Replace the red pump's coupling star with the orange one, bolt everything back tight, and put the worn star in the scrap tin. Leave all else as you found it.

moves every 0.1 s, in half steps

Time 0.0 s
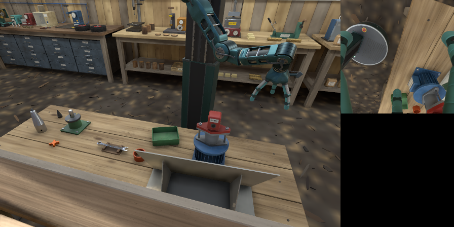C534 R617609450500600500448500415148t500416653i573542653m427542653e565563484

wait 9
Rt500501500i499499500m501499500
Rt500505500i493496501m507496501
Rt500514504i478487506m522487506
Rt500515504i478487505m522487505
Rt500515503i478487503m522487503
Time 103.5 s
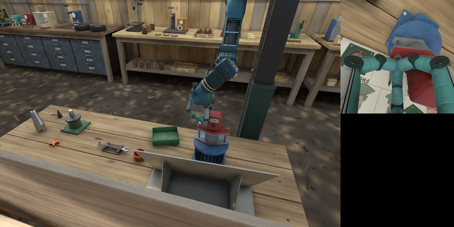C534 R531615416500600499596500471000t500492637i507504637m493504637e566573473

R481498508482520462500t500490502i509505503m491505504
R472496512474530443500t500478506i522513507m478513508
R471496514471534438500t500473506i525515506m475514507
R471496514469534439500t500479504i519511504
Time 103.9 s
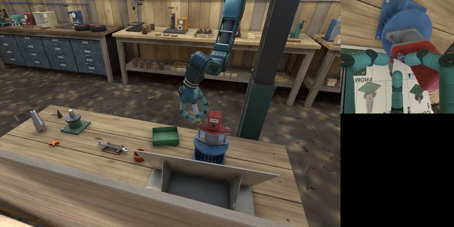C534 R528615418528594483585467458028t500478641i519511642m481511642e556572476

R474494515466534441500
R483492511472528454500t500496501
R494496506486514478500
hold
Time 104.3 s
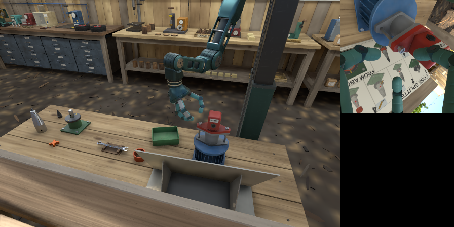C534 R523613420553572455555431454059t500462644i533519644m467519644e548572483

R502500499500500500500
hold
hold
Rt500498505i496497502m504497502
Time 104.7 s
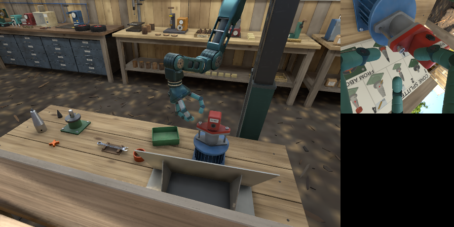C534 R524613419553572455555430454059t500462645i533519644m467519644e548572483

hold
Rt500496505i496497502
Rt500496503i495497502m505497502
Rt500496502i495497502m505497502
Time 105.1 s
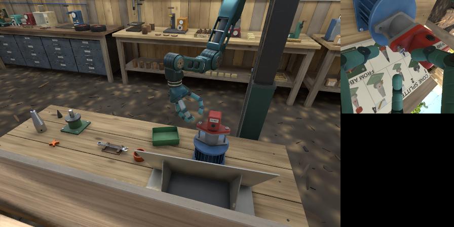C534 R524613419553572455555431454055t500458651i528516647m472516647e548572483

Rt500497502i495497502
Rt500497502i495497502m505497502
Rt500498501i495497502m505497502
R500500500i495497501m505497501
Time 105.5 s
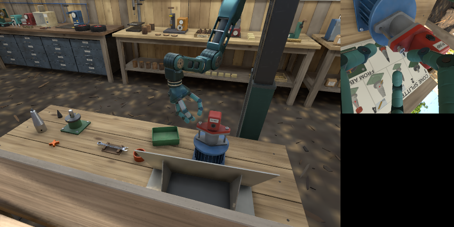C534 R524613419553572455555431454049t500454653i523513649m477513649e548572483

Ri495497501m505497501
Ri495497501m505497501
Ri495497501m505497501
Ri495497501m505497501
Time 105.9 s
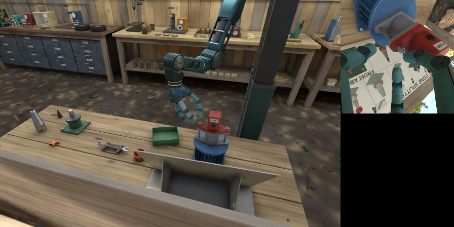C534 R524613419553572455555431454041t500454653i517510651m483510651e548572483

Ri495497501m505497501
Rm505497501
Ri498499501m502499501
hold
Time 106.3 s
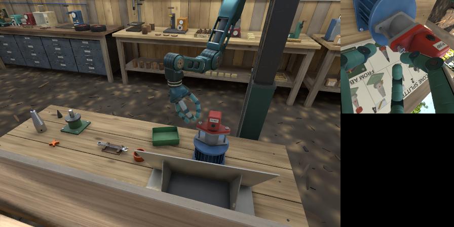C534 R524613419553572455555431454034t500454653i513507652m488507652e548572483

hold
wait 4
R507502500500514500500
R514504500500528500500
R517506501500534500500
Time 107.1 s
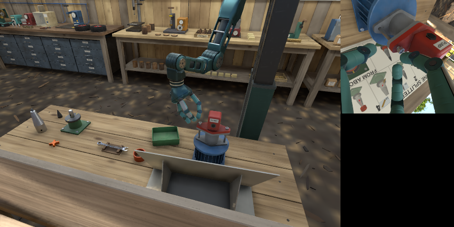C534 R524613419550572452552431450033t500454653i512507652m488507652e551574485

R517504501500534500500
R517504501500534500500
R516506499500534500500
R516506499500534500500
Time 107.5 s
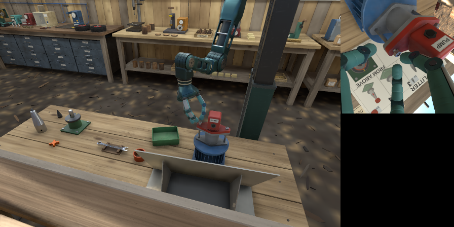C534 R528615419534572440535431437033t500454653i512507652m488507652e558578490

R516506499500532500500
R512508499499520498500
R504512499
R499514498
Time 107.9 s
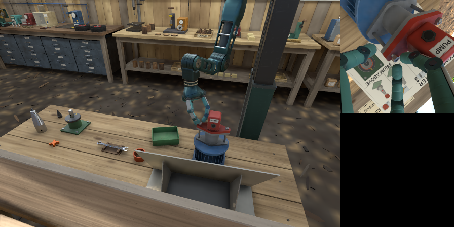C534 R530616419524572435525430433033t500454653i512507652m488507652e562579493

R497514499500494500500
R494508499500468500500
R492504496500440500500i499499500m501499500
R490502492500426500500i497499499m503498500
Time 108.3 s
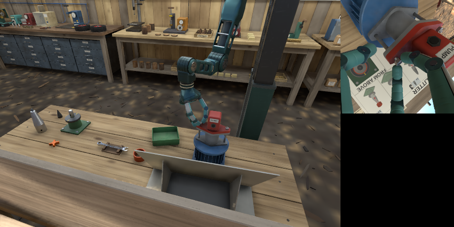C534 R530618418535572439535430438035t500454653i513508653m486508653e557577489

R489500491501424502500i496498499m504498500
R492500491501424502500i495497498m505497499
R495500489501424502500i494496497m506497497
R498500489500424500500i492495496
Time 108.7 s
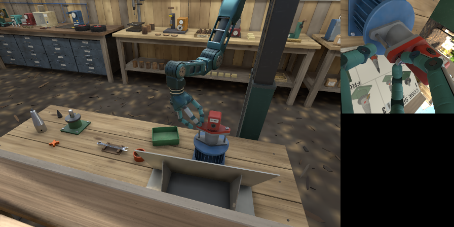C534 R529618417564572472566430471034t500454653i514508653m488507654e547569477

R498500489500424500500
R498500489498424501500
R499500488498424501500i498499499m500500499
R502500489499424503500i497498498m500500498
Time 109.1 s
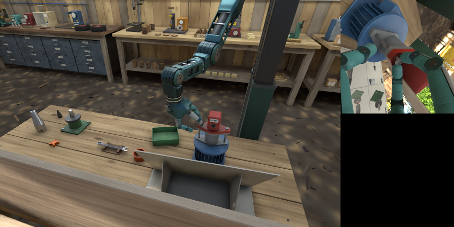C534 R528618416570571506571430506034t500454653i513508653m488507653e541557464

R502498489499430503500m500500498
R503492493500456500500i495497497m501499498
R502484499500494500500i494497496m502499499
R498488508500546500500i494496497
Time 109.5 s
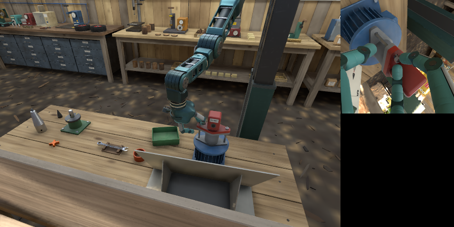C534 R529616415562572532564430533032t500454653i510506651m488507651e540550456

R497496517500592500500i499499500m500500501
R497500521500612500500i503502502
R502500521500616500500i507504504
R507502517500616500500
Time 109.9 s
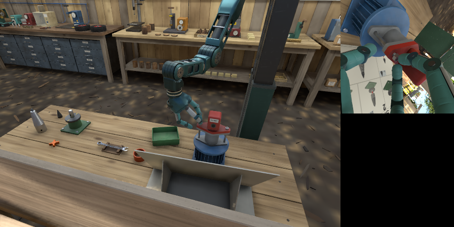C534 R528616417568572489572431489031t500454653i510506651m488507652e545567474

R512502514501616497500i502501502
R513504513501616497500i499500500
R512506511501606497500
R507510507499566498500i499499499
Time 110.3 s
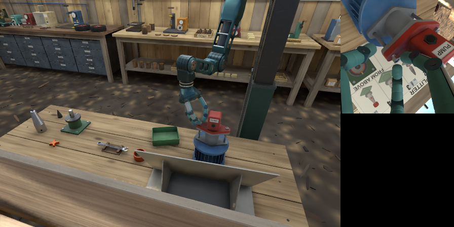C534 R530617418531572438533431436034t500454653i513507653m488507652e560578491

R501512502500520500500
R494510494502472499500
R490506492502440499500m501499501
R489504491500426500500i498499499m503498500
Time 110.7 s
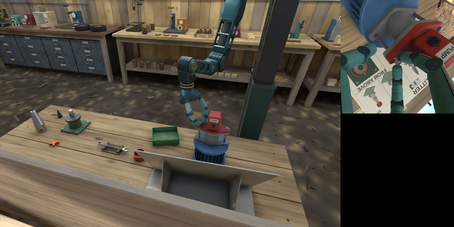C534 R530618418538572442540431440036t500454653i514508653m486508653e557577489

R489502491500424500500i497498498m505497500
R492498491500424500500i494497497m505497499
R494498492500424500500i492495496m505497498
R496500491501424502500i490494495m503498497
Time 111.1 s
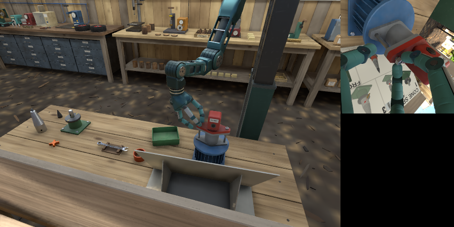C534 R529618417564571472565430471034t500454653i514508653m488507654e547569477

R498500489501422502500m501500498
R498500489498422501500m499501499
R499500488498424501500m500500499
R499500488498426501500
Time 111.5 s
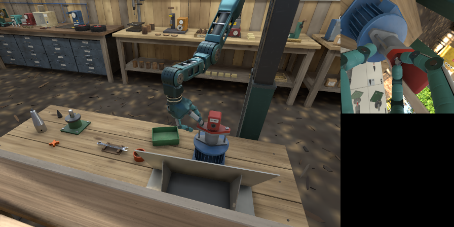C534 R529618416570572507571430506035t500454653i513508653m487508653e541557464

R501500487498430501500
R501500490498456501500
hold
hold
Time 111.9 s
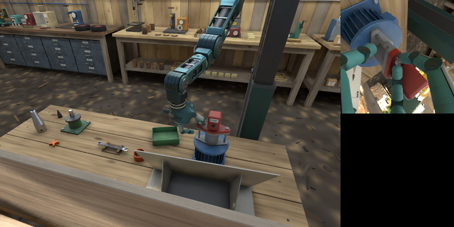C534 R528618415561572534563430535034t500454653i512507652m486508653e540549456

hold
R501492497500502500500
R502486499
R502490499i502501501
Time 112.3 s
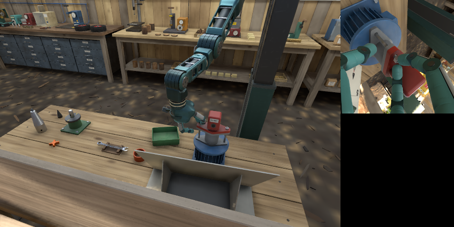C534 R528617415561572533563431535031t500454653i508505650m487508652e540550456

Ri508505504
R501498502500500500500i511506505
Ri504502502m501500500
Ri499499500
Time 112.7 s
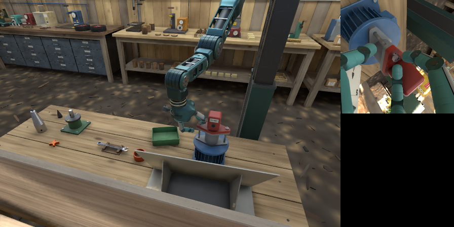C534 R529616415561572533563431535036t500454653i515509654m487507652e541551456

R500500500501502502500t500503499i510506498m497502493
R502492499504508509500t500508492i516509487m493504484
R502486499508516519500t500511487i512507483m493504486
R503492501510532534500t500512486i507504486
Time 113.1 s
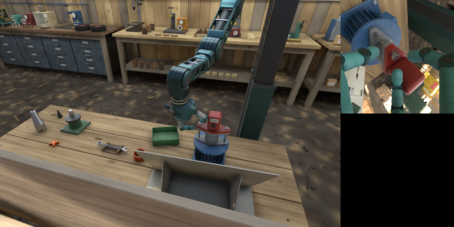C534 R529615415559574532568433531040t500459648i524514647m485508641e543553457

R507500503510548551500t500511491i498499493
R511504505505558562500i493496498
R513504506497560567500t500505499i495497500
R514502507484556570500t500506499i496497500
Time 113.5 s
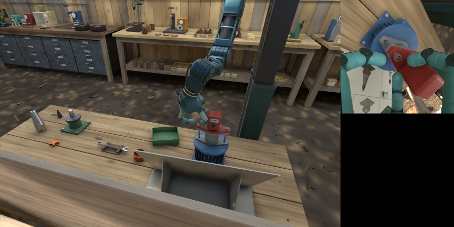C534 R529615415530594515595471493033t500473637i522513637m481511637e556565465

R515498512476548569500t500500499i495497499m502499499
R510498508481528544500t500502497i491495496m507496496
R502500503493510514500t500500499i499500500m501500500
Rt500505499i497498498m504498498
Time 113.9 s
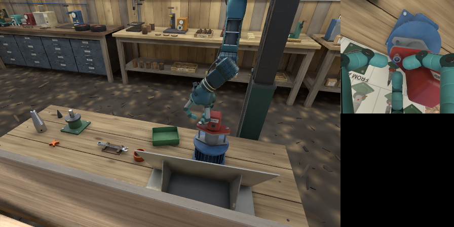C534 R531615417499600499596500472024t500475635i516509635m485509635e566573473

Rt500501502i503502502m496502502
Rt500502501
hold
R504498502
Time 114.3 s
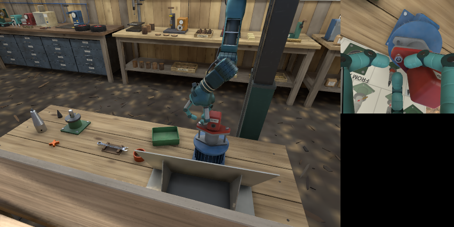C534 R530615416500600500596500472026t500478636i518510636m482511636e566573473

R504500502
hold
hold
hold
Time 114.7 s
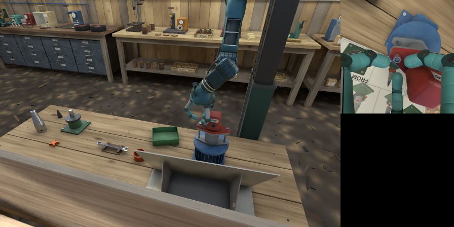C534 R531615417500600500596500472027t500478636i518511636m481511636e566573473

R500506500
R500510500
R500514500
R499514498
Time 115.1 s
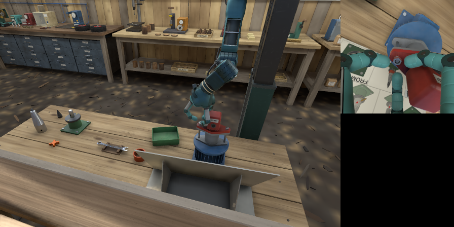C534 R531617416500600500596500472027t500478636i518511636m481511636e566573473

R499514498
R500512500
R500512500
R500510500
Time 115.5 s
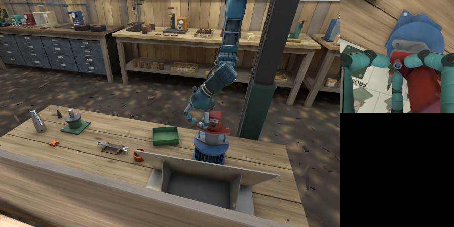C534 R531620416500600500596500472027t500478636i518511636m481511636e566573474

hold
hold
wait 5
Rt500505500i496498500m504498500
hold
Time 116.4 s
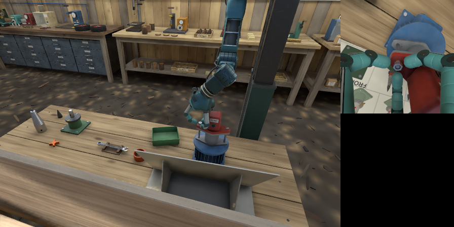C534 R531621416500600500596500472023t500481636i517510637m483510637e566573474

Ri496497500m504497500
Rt500504501i496497500m504497500
Ri496497500m504497500
Rt500504500i496497500m504497500
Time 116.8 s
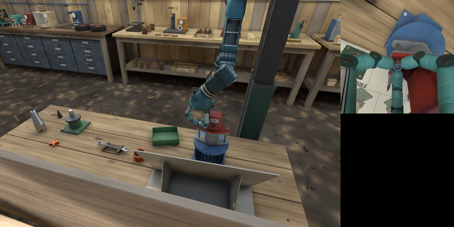C534 R531621416500600500596500472013t500485637i513507637m488507637e566573474

Rt500504500i500500499m505497500
Rt500505500m505497500
Rt500503497i494497496m504497496
Rt500505495i490494494m507496493
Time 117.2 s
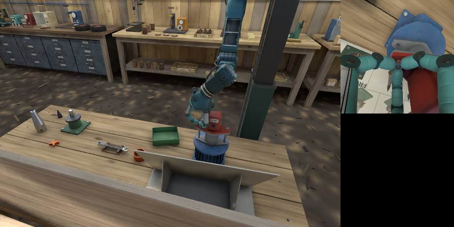C534 R530621416500600500596500472009t500488637i513507636m490506637e566573474

Rt500506494i488493492m509495491
Ri489494493m509495493
hold
Rt500505496
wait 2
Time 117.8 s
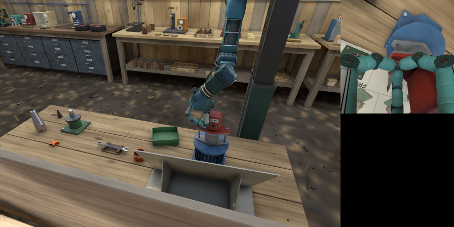C534 R531621416500600500596500472008t500488636i511507636m490506636e566573474

R497494499
R498492501
R498488501t500506496m509495493
R500486500t500507495i489493491m511494490
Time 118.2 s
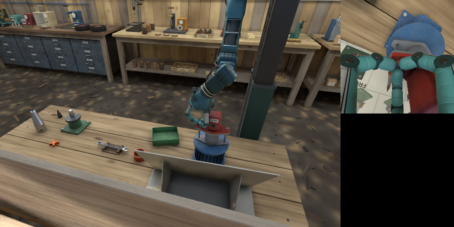C534 R531620416500600500596500472008t500488635i511506637m490506637e566573474

R500480500t500508495i487493490m513493489
R501482502t500506496i489494491m511494490
R501484502t500504497i491495493m509495492
R502486499i491495494
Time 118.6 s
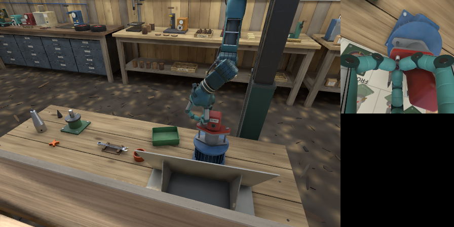C534 R531616416500600500596500472007t500488635i510506636m490506636e566573473

R502492499m510495492
Rm510495492
hold
hold
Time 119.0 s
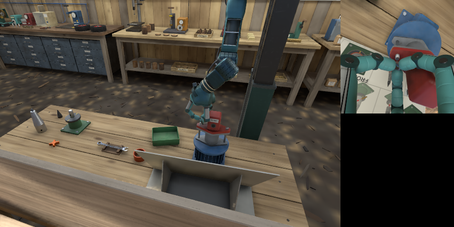C534 R531615416500600500596500472007t500488635i511506636m490506636e566573473

R486488507497510499500
R470482520493522497500
R461506543491540497500
R463540568492556496500
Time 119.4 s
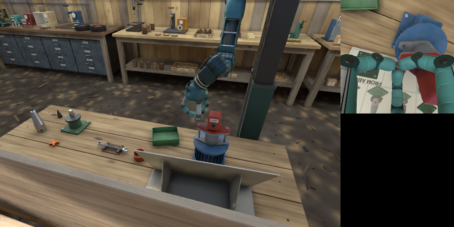C534 R525616423501600495587496451007t500488635i511506636m490506636e564573475

R477568580499552498500
R495584583507538500500
R512594579512524499500
R520596570512516499500
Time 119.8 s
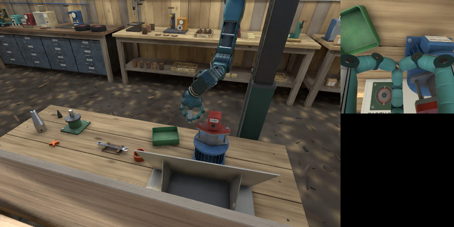C534 R524634440501600499572498430007t500488635i511506636m490506636e565578486

R525598567510508501500t500504498m510495491
R527600566507504500500i491495493m511494490
R524600558501502502500m511494490
R519596547497502502500t500506497i489494492m512494490
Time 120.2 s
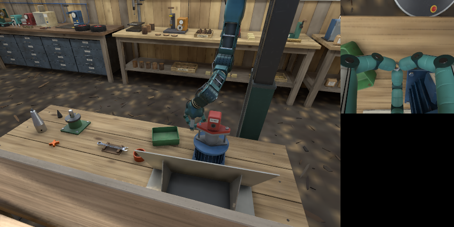C534 R530656453501600502569501428007t500488635i511506636m490506636e570581495

R513582527496502501500t500507496i488493491m513493489
R507566510496500501500i487493490m513493488
R500546500
R499530498
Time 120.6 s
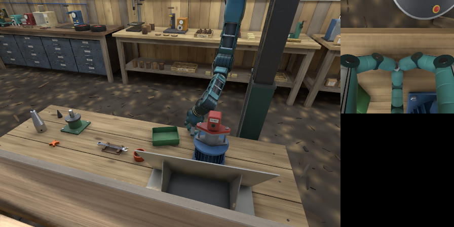C534 R531669456500600500569500428007t500488635i510506636m490506636e570581496

R500512500t500505497i489494492m512494490
R501504502t500504498i491495494m510495492
Ri490495493m511494491
Rt500506497i489494492m512494490
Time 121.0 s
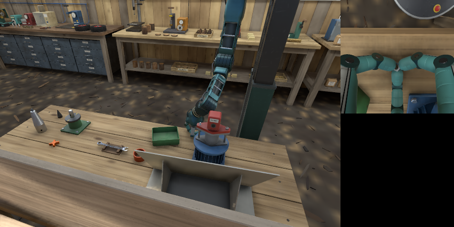C534 R531670456500600500569500428007t500488635i510506636m490506635e569581495

Rt500505498i491495494m510495492
Rt500502499i497498498m504498497
Rt500499500i501500500m499500500
Rt500498500
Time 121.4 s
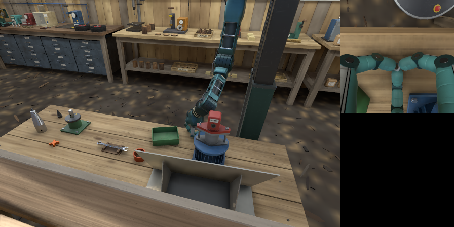C534 R531670455500600500569500428008t500488635i511506636m490506636e569581495

Rt500497500i502501500m498501500
Rt500497500i502501500m498501500
Rt500494500i505503500m495503500
Rt500491501i509505500m491505500
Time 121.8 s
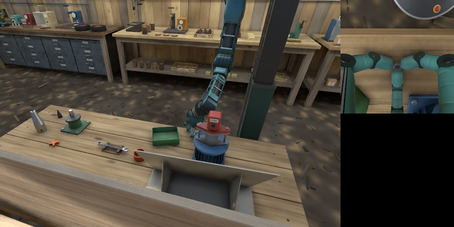C534 R531670456500600500569500428017t500482635i514508636m486508635e569581495

Ri510506501m492505501
Rt500496501i507504501m495503501
Ri502501501
hold
hold
Ri499499500
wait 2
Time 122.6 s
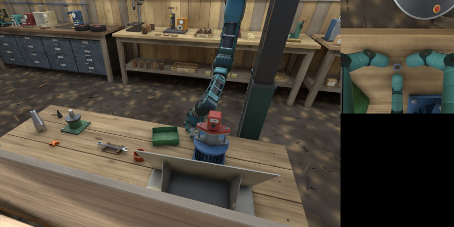C534 R531670456500600500569500428030t500477636i520512636m480512636e569581495

Ri499499500
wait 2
R499502498
Rt500500501
Rm500500501
hold
R499498498t500497501i503502501m497502501
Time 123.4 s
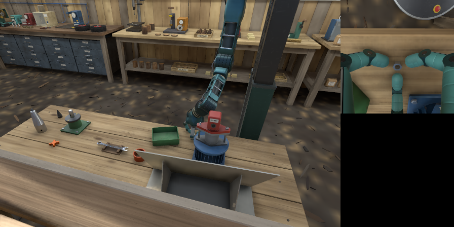C534 R531670456500600500569500428030t500477636i520511636m480512636e569581494

R500476500t500490501i508505501m491505501
R500452500501498504500t500486505i512507507m486508507
R504438499499490527500t500488507i511506507m489506507
R511434498494480552500i507504506
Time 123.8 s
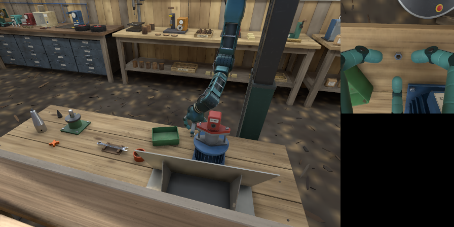C534 R530663455496600500570503429051t500466640i529516640m470517641e573582500

R519418499479472569500t500498503
R522402497463470575500m500500501
R527394494446476563500
R531394485429482545500
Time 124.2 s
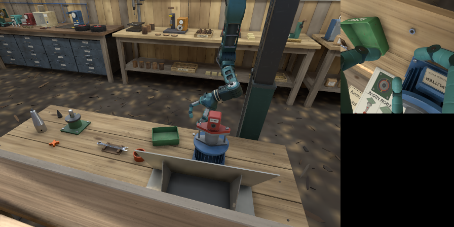C534 R534644454451584478575527439060t500462644i533519644m466519644e578582523

R534400475417496519500
R534408465412512494500
R531422460413526474500
R527436458420534462500
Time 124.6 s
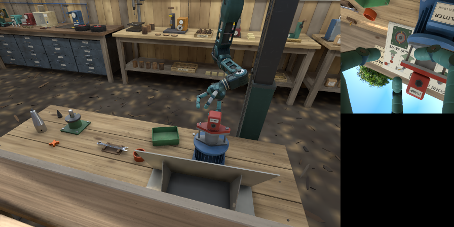C534 R541620446442550435568485428060t500462644i533519644m467519644e573580535

R524446457427542452500
R523452458431546447500
R521458460437550446500
R520466458444554444500
